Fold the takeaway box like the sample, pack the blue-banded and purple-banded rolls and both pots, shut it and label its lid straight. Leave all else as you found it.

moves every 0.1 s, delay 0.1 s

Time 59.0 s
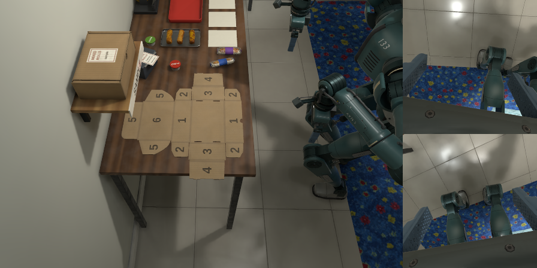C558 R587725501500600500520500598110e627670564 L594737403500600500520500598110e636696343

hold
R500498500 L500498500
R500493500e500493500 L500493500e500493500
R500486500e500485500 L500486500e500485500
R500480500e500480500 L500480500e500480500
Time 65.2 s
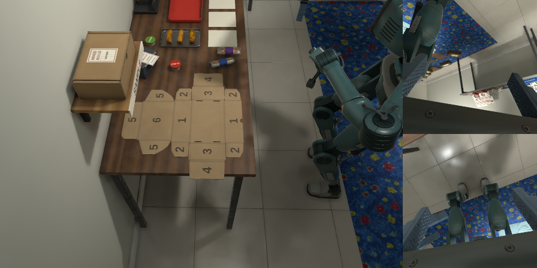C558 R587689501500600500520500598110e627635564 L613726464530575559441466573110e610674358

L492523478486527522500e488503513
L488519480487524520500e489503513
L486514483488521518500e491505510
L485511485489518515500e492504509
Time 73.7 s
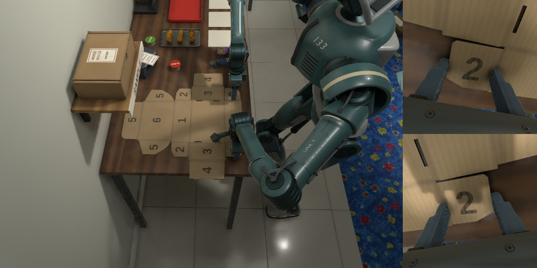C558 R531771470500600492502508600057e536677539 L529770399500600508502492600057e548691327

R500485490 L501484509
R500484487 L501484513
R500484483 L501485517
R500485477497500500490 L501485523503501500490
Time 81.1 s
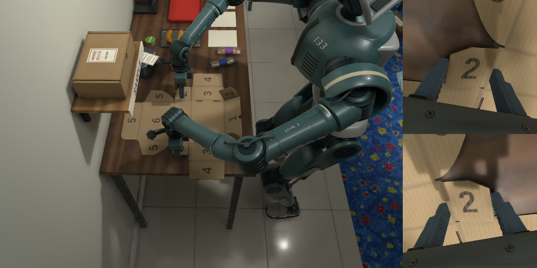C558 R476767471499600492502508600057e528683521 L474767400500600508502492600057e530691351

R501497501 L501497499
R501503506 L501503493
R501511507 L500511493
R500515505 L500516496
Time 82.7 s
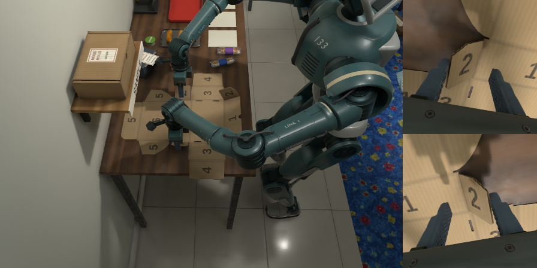C558 R476760464499600491502509600048e526680519 L474760406500600509502491600050e529688353

R499498476489500500500 L501497525511500500500
R500500478487500500492 L501500522512500500492
R499505482488500501500 L501507519512500499500
R499511484489500501500 L501511517511500500500
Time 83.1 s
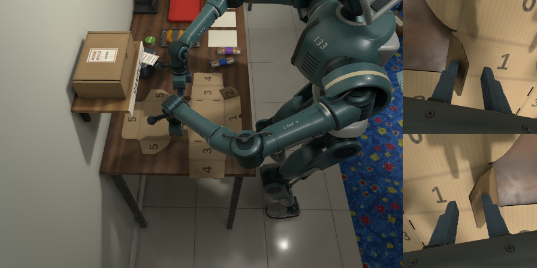C558 R476760454500597475502525597032e526683518 L474760417500597525502475597032e529690355

R499514488491500500500 L501515513509500500500
R500515491494500500500 L500515509506500500500
R500515493 L500515507503500500500
R500515494499500500497 L500514505501500500497
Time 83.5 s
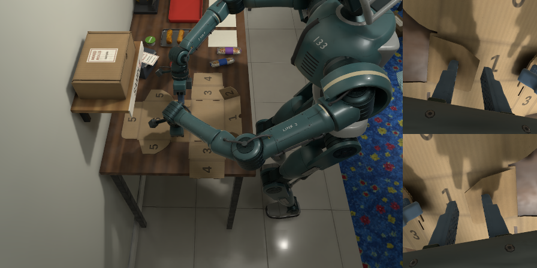C558 R476766449499593464502536593032e528689517 L475766422500594535502465593032e530696356

L500509502
R500502499500500500500 L500502501
R501492503503500500500e497489502 L500491497497500499500
R501481508506500500500e496480504 L500481491494500500500
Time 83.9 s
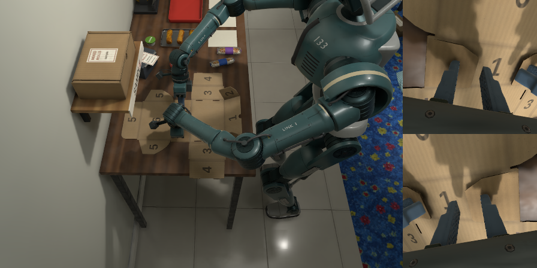C558 R476768448499594465502535594029e528691516 L475767422500594535502465594029e530697357

R500479516511500499500 L500480484489500501500
R501487520515500498495 L499487480484500499496
R500498521515499490500 L498497480484501491500
R499504519512498482495 L498504482487502483496
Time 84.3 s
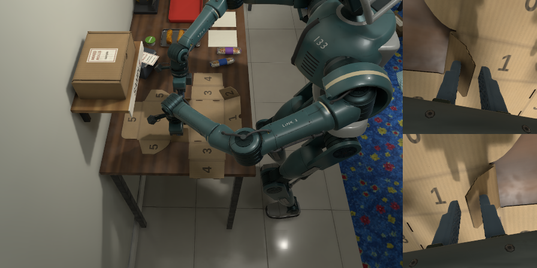C558 R476761455502598483502517598024e526683516 L474761415503599517501483599025e528690357

R499505513508498483500 L499505487491502483500
R500504508505499488500 L499503492494501488500
R500502507505499490500 L500502493495501491500
R499502507505499491500 L499503493495501491500
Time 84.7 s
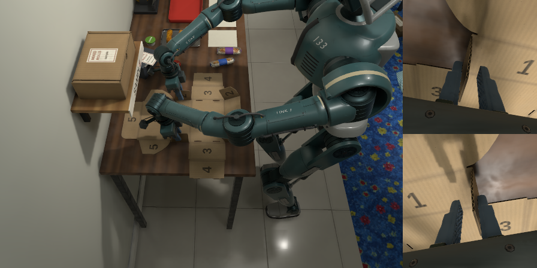C558 R476763461525597494503505600022e524686502 L474762410525597505501495600022e525690372

R500502506504499492478 L499502494495501492478
R501501504502500495500 L501500497497501495500
L501500499499500499500
hold
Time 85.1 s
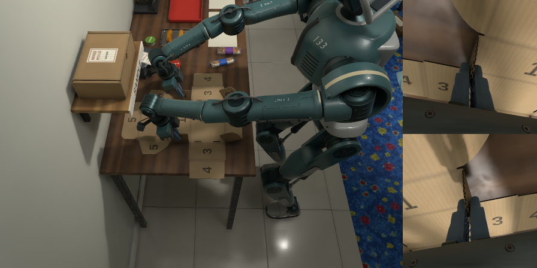C558 R476763463535594499502501600002e525690488 L474763408534594499502500600003e525691389

hold
hold
R499500501501500501500 L498501499
R499499501501500504500 L498500498499500504500
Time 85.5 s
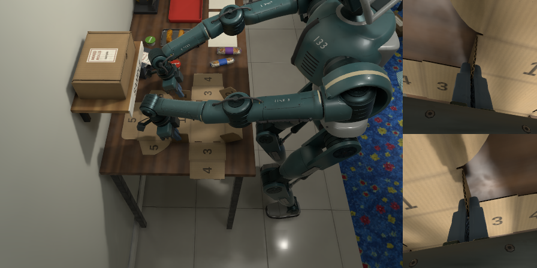C558 R476763463534594499502501600002e525690487 L474763408534594500502499600002e525691389

R500498501501500508500 L501498498499500508500
R502497501501500509500 L503498497500500509500
R503498501501500509500 L503498498500500509500
R503497502501500509500 L503498498500500509500
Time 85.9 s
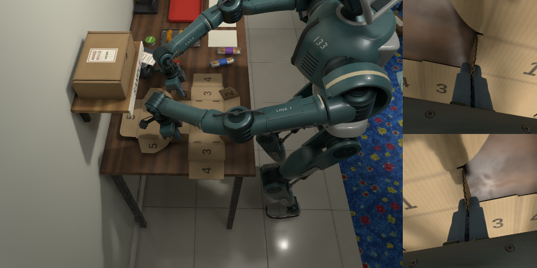C558 R477762462523597499502500600002e524685502 L475762408523597500502500600002e524689371

R504497502501500514500 L504497498500500514500
R506496501502500519500 L506496497499499519500
R509495501502501522500 L508496497500499523500
R511495502502501526500 L511496496500500527500
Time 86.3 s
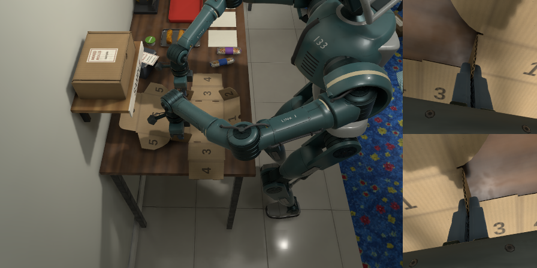C558 R479760462501600500502500600002e525680513 L477760408501600500502500600002e526687359

R514495502502500530500 L513497496500500531500
R515497502502500531500 L515498496500499532500
R515499501502500529500 L515499497500499530520
R510499501501501519500 L510500498500499521500
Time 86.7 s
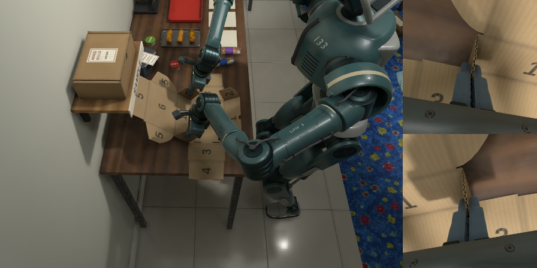C558 R485759462458591500501500600002e527672524 L483758408458591501502500600002e533684343

R504499501500501507500
R500500499500500502500 L500500500500500502500
L500501500500500500500
R500501499 L502503500499500491500
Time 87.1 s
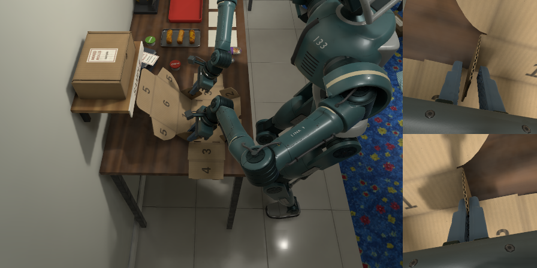C558 R486758462448585501502500600002e528673525 L485758408447585501502500600022e535686340

L504505500499500481500
R500501500 L505506500499500475500
L506506500499500472500
L507506500499500470500
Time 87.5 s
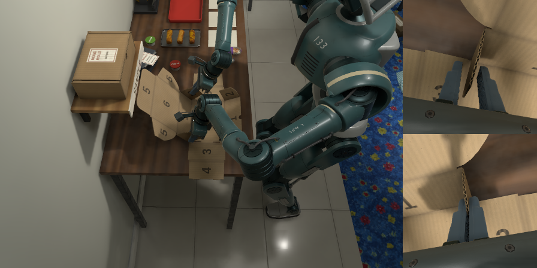C558 R486758462448585501502500600002e528673525 L486761407474596500501501600022e533684343

L507505501500500470500
L508505501500501470500
L507504501499501471500
L506502501499500474500
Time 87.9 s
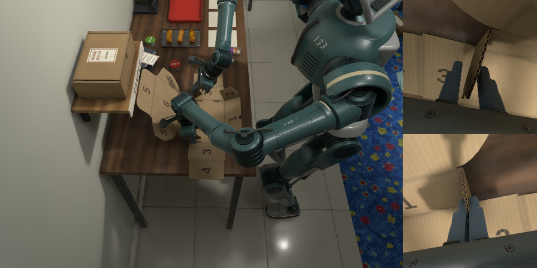C558 R487758462448585501502500600002e528673525 L489763407519598500502500600022e528686354

L505501500499500478478
L503501499500500487500
hold
hold
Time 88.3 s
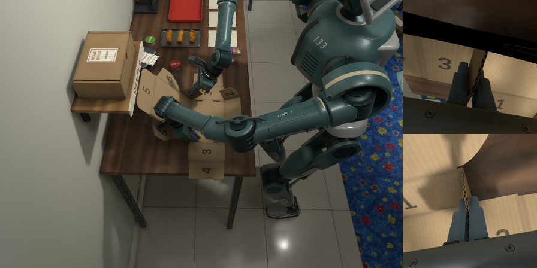C558 R487758462448585501502500600002e528673525 L491763408544590500502499600004e525691368

hold
hold
R500500501500500500522
L499500499
hold
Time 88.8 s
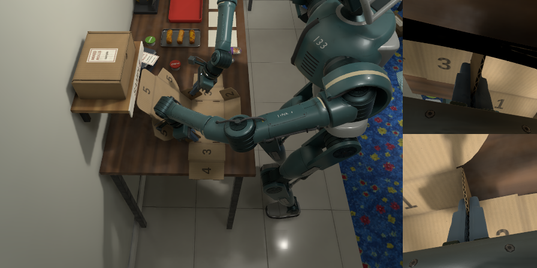C558 R487758462448585501502500600006e528673525 L491763408544590499503499600002e525691368

hold
hold
hold
R504495499500500500511
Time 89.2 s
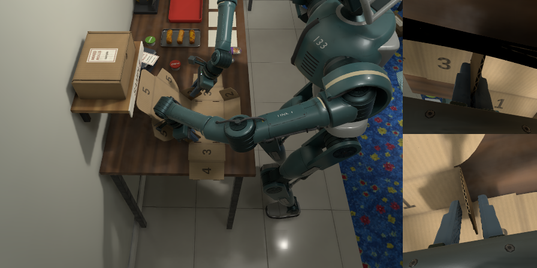C558 R487758462447585501502500600024e528673525 L491763407544590499502500600002e525691368

R515484499500501500500
R524477499498505500521
R528479498495513498500
R529486497492521495518 L500502500500500504500
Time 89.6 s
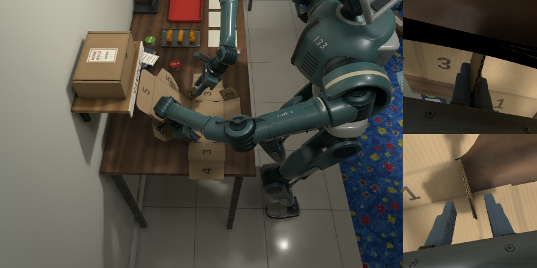C558 R493752462447585501505501600044e529671527 L491763408544590499502500600002e525691368

R528492497489527494500e499503499 L502504499500500513500
R526497496487530494516 L504506499500500521500
R526498495487531493500 L506508499500500525500
R526498495487531493515 L506509499500500526500
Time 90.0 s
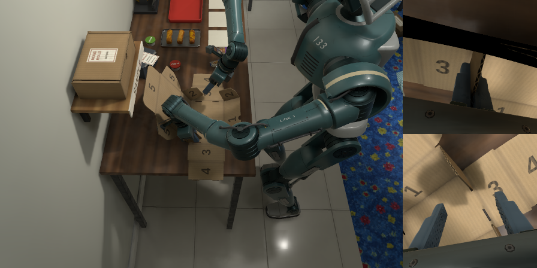C558 R505748461456590506542515590070e529672527 L492765407528596499502500600002e527689358

R525499495488531494500 L505508500501500525500
R525499495488531494515 L505508500501500524500
R524499494487531493500 L503508501500500521500
R524504494487530493514 L502507501500500516500
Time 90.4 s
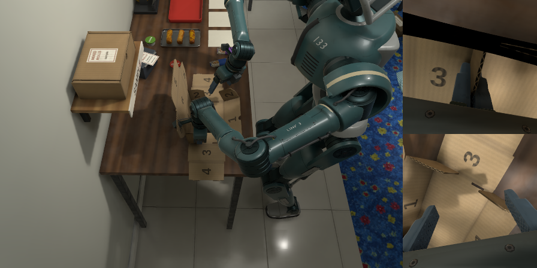C558 R516747458468595507579523556094e529678528 L494768407490600500501500600002e532686346

R522514495489528494500 L501508500500501508500
R518525495491523496500 L500510500500501503500
R508536497495512498500e505522499 L499512500
R499541499e504520498 L499515499
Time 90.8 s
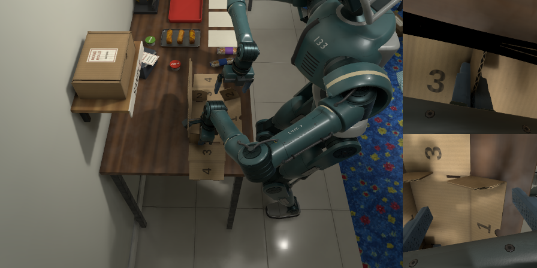C558 R526753456478598501596521515108e532687529 L495770408476597501502500600002e533687344

R493534500e503515497
R490520500
R488501500
R488488501
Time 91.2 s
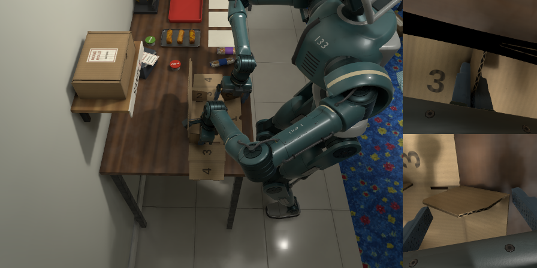C558 R524766456479598501597521512108e533693528 L495770408476597501502500600002e533687344

R486483501
R483483501500501500500
R480482502499503500500
R479482503499505500500
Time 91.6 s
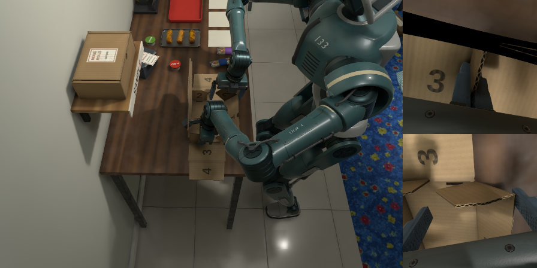C558 R519760456480598501597520512109e532690529 L495770408476597501502500600002e533687344

R479485505498509500500
R479489507497513500500
R480494508497515497500
R482498507498513494500
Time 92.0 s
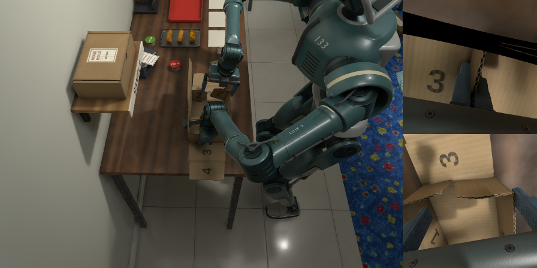C558 R511754458480598500598520498109e533687531 L495770408476597502502499600002e533688343

R487501504499507494500
R491503501499502496500 L500515499
R495507500
R497510500500500499500
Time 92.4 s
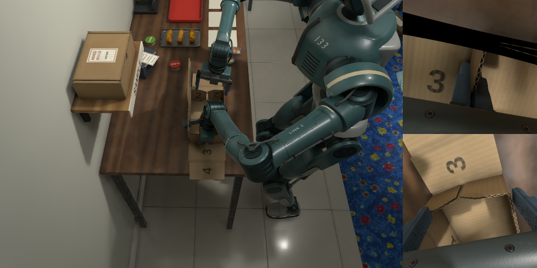C558 R506754460487599500598513486109e533687531 L495770408476597501501499600002e533688344

R498512500
R498512500
R498511500
hold
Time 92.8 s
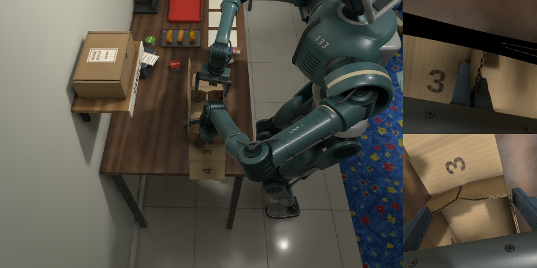C558 R506756460487599500598513486109e533688531 L495770408476597500501500600002e533688344

hold
L500508499
L500501499500501500525
R498510500 L500500499
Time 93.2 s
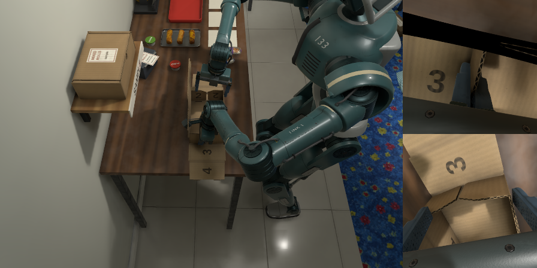C558 R506757460486599500598513486109e533688531 L495770408476597500501500600002e533688344

hold
hold
hold
L499500500
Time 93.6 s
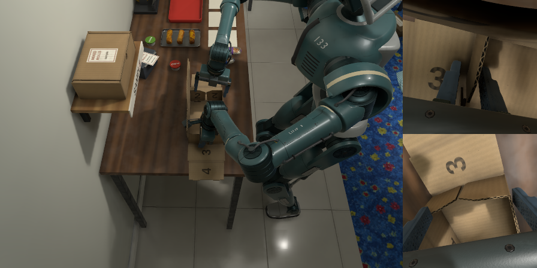C558 R505757460486599500598514486109e533688531 L495770408476597501502500600027e533687343

L499500500500500501500
L501499500500500508500
L503498499500500514500
L505497499500500516500
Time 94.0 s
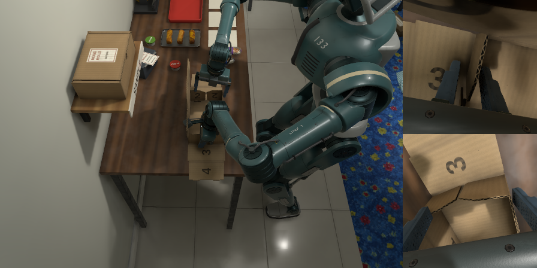C558 R505757460486599500598514486109e533688531 L495769408471596501502500600027e534687343

L504496500501500516473
L503498501501500510500
hold
hold
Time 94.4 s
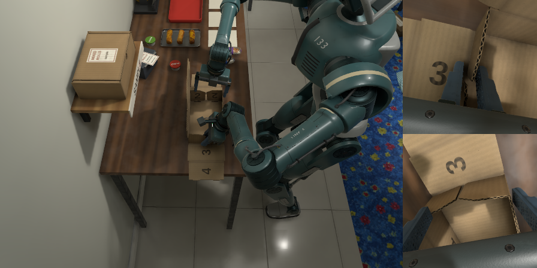C558 R505757460485599500598514486109e533688531 L498768408452588501502500600014e536690340

hold
hold
R503507501
R507494501
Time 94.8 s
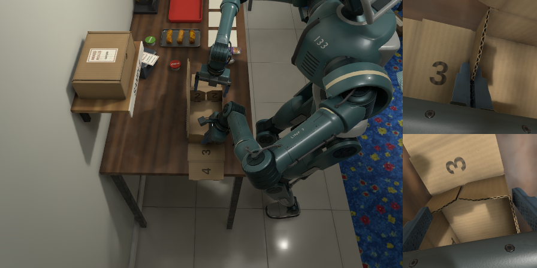C558 R505757460485599500598514486109e533688531 L498768408451587501502500600003e536690340

R513478500500499497496
R513460498
R510451496501499499488e496474502
R505445492501497500500e493468495
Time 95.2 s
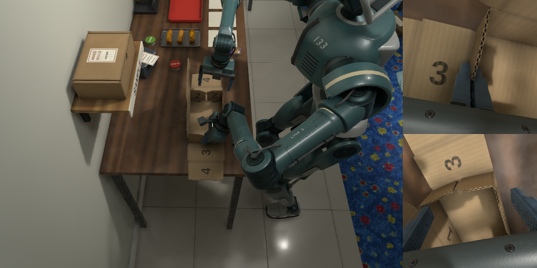C558 R510741460487599500598513487096e532680533 L497768408451587501502500600003e536690340

R500441489501496500485e493470493
R498439489501496500500e493470489 Le500499499
R497440489501496500484e494469487
R494441488501495500500e495469485
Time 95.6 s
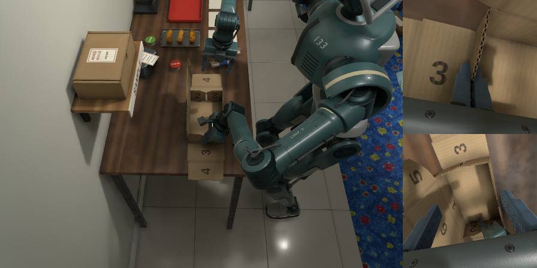C558 R510718455487599500599513492077e530670530 L497768408451587501502500600002e536690340

R488444489500496500488
R473459491500497499500
R458475494500498498493
R454495496
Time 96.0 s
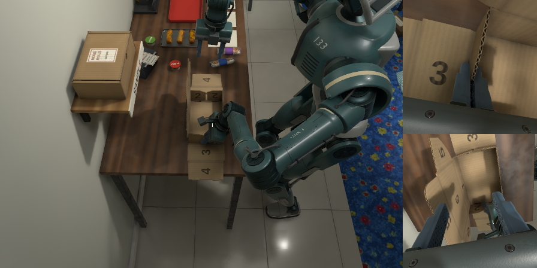C558 R501697451488599500599512498056e528658522 L497768408451587501502500600002e536690340

R457510498500500499495
R474526500
R490535500500500500496
R497536501
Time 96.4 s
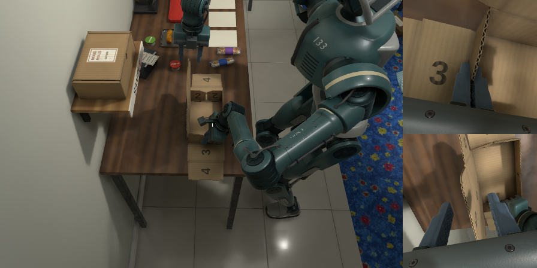C558 R487702450490600500600510498044e526660516 L497768408451587501502500600002e536690340

R499529501
R500517500
hold
hold
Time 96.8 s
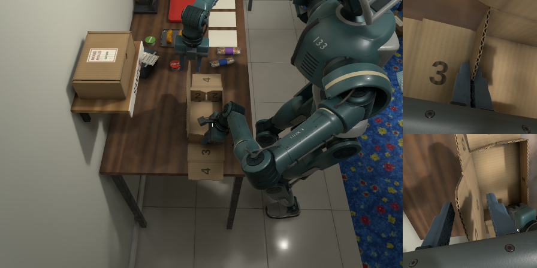C558 R487712450490599500599510498044e525666517 L497768408451587501502500600002e536690340

hold
R499501500500500500460
R499501500500500500460
R500501500500500500460
hold
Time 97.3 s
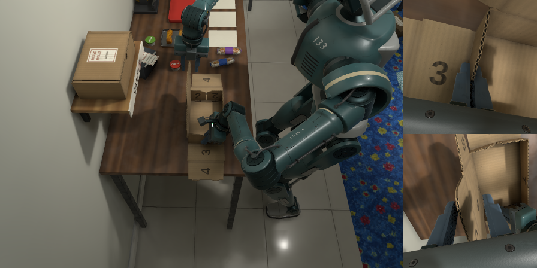C558 R487712450490599500599510498031e525666517 L497768408451587501502500600002e536690340

R500500500
hold
hold
hold
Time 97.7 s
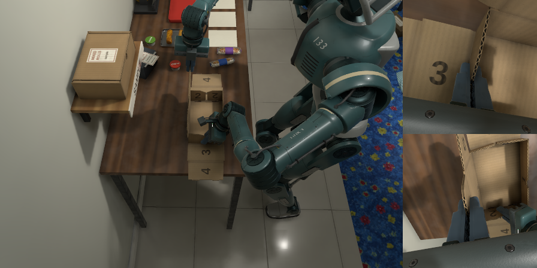C558 R487713450490599500599510498002e525666517 L497768408451587501502500600002e536690340

R495501500500500506500
R487503500501500516500
R482506500501500524500
R479510501501501528500
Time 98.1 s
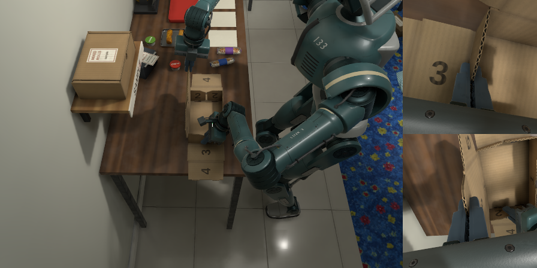C558 R484713450479598500598521499002e526666518 L497768408451587501502500600002e536690340

R478514501502501529500
R480517501502501529500
R481520501502501528500
R482522501502501528500
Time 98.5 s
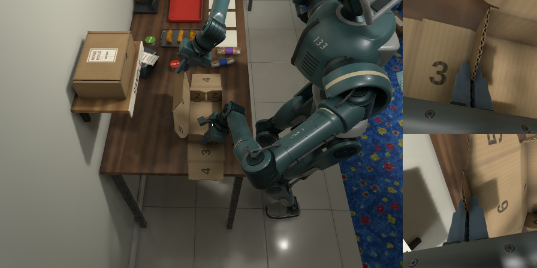C558 R476716450440580500580560499002e527668522 L497768408451587501502500600002e536690340

R485522501502501525500
R488520501501501521500e498518492
R497509500501501508500e498501495
R511492500500501487500e499481500
